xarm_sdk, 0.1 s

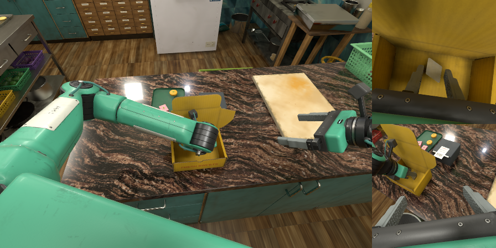R 506 -178 1174, 37 67 -64, 87 -50 -1, 110. L 509 94 965, 42 18 -89, 39 -92 0, 40. Base. Head 17 51. Camera 129 21 1571, 60 18 -78, 29 -96 0
right.set_servo_cartesian([506.5, -177.9, 1173.9, -178.9, -50.1, 59.4])
right.set_gripper_position(850)
left.set_servo_cartesian([509.4, 93.6, 964.5, 180.0, -27.1, 22.9])
left.set_gripper_position(310)
base.move(0.0, 0.0, 0.0)
head.move(16.7, 50.8)

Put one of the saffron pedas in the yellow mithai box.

right.set_servo_cartesian([506.1, -178.1, 1174.0, -179.0, -50.0, 59.4])
left.set_servo_cartesian([492.7, 89.5, 1001.8, 180.1, -27.1, 22.9])
